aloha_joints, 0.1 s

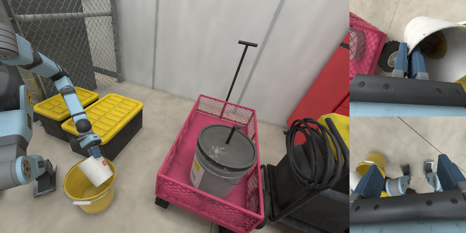R joints 82 13 -87 83 -98 90 -111, 619 8 733, 0 0 -100, 0 -100 0, 94. L joints -52 13 23 118 26 -15 -54, 245 526 469, 82 22 -53, -28 -65 -71, 7. Torso joints 50. Camera 866 590 1177, -69 40 -60, 41 90 13
[-0.901, 0.221, 0.409, 2.062, 0.447, -0.255, -0.951, 0.08, 1.425, 0.226, -1.514, 1.442, -1.715, 1.576, -1.930, 1.00, 0.050]

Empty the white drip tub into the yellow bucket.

[-0.912, 0.179, 0.377, 1.995, 0.407, -0.010, -0.994, 0.00, 1.425, 0.226, -1.514, 1.442, -1.715, 1.576, -1.929, 1.00, 0.051]
